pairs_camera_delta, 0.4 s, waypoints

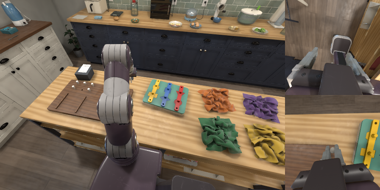R -88 -128 866, 1 25 97, 100 2 -1, 16. L -416 529 301, 0 62 78, 21 -76 61, 94. Base. Head -78 51. Camera 752, 0 -62 -78

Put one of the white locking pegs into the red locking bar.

R: position x=+156 y=+0 z=+2 rotation rx=-0.1 ry=+9.3 rz=+10.8 grip=-7 | L: position x=+0 y=+0 z=+0 | base forward=+0 left=+0 turn_left=+0.0
